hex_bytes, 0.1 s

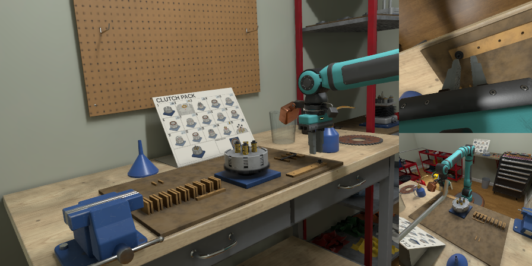R 365 292 1079, 0 100 -1, -87 0 -50, 20. Camera 361, -1 19 98, 100 8 0

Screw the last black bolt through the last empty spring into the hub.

8047F280280A8017EBD09
